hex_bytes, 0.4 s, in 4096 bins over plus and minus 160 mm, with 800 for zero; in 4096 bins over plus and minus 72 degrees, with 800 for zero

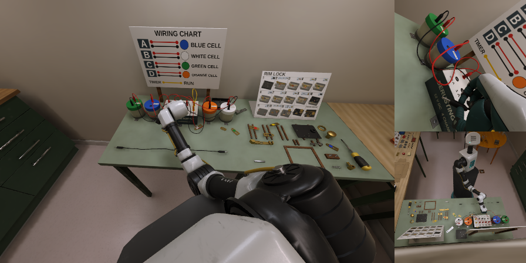R -130 549 578, 9 95 31, -52 -22 82, 0, tips 17 36 106, 19 55 108, 7 45 63, -10 43 56, -22 42 51. Base. Head -32 50. Camera 657, 0 77 64, 100 0 0

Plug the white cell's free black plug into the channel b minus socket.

688AC17177374E7675FFF800800800800800800800800800800800800800800800800800800800800
